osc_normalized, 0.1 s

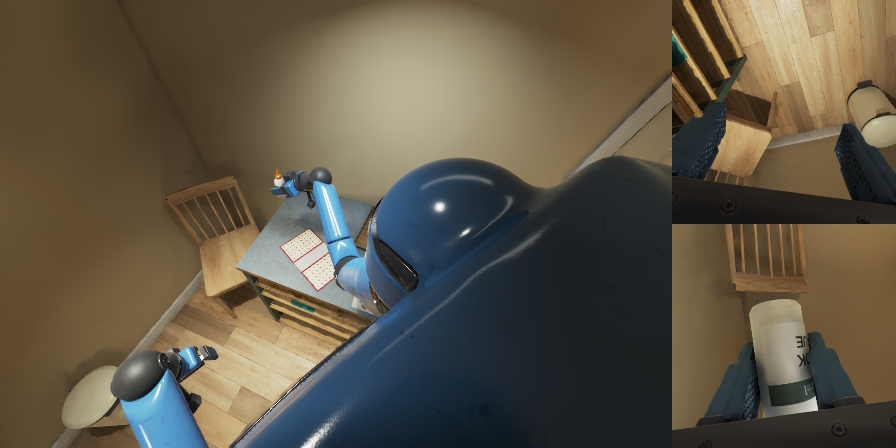R 678 -425 321, 84 20 -50, -23 97 0, 41. L 420 118 204, 19 -4 -98, 17 99 -1, 94. Base. Head -50 50. Camera 80 -59 902, 41 -49 -77, -77 -64 0

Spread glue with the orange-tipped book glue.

[-0.019, 0.003, 0.015, -0.069, 0.039, -0.014, 0.29, 0.000, 0.000, 0.000, 0.000, 0.000, 0.000, -1.00, 0.000, 0.000, 0.000, 0.000, 0.000]
